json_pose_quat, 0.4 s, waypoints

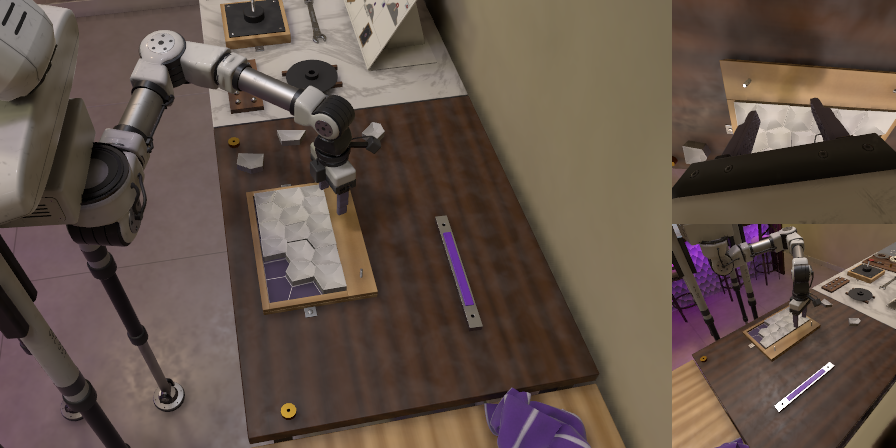R 645 173 75, 0 -1 -100, 40 -92 0, 69. Base. Camera 574 -752 1154, 5 62 -78, 100 -8 0
{"arm": {"position": [0.645, 0.173, 0.075], "rotation": [0.002, 0.979, 0.204, -0.002], "gripper": 0.069}, "base": [0.000, 0.000, 0.000]}

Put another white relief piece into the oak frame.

{"arm": {"position": [0.703, 0.290, 0.074], "rotation": [0.001, 0.998, -0.070, 0.002]}}
